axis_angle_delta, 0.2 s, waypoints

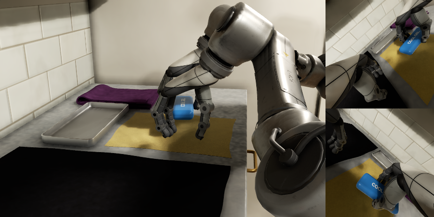R 581 -238 72, 0 1 -100, 98 21 1, 51, tips 13 16 134, 25 84 136, 7 84 135, -11 83 131. L 537 -45 82, 0 0 -100, -98 17 0, 45, tips 14 -20 134, 25 -81 136, 6 -82 135, -11 -83 131. Base. Camera 414 616 354, 24 -92 -32, -97 -24 -2

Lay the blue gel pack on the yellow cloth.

right position: 0.3 1.3 -1.3; rotation: -0.03 -0.01 -1.00 8.7; gripper: 3.6; thumb: 0.1 1.8 -0.2; index: -0.1 -1.0 -0.1; middle: 0.0 -0.6 -0.1; ring: 0.0 -0.3 0.0
left position: 0.0 0.0 0.0; gripper: 4.6; thumb: 0.0 0.1 0.0; index: 0.0 0.0 0.0; middle: 0.0 0.0 0.0; ring: 0.0 0.0 0.0
base: 0.0 0.0 0.0
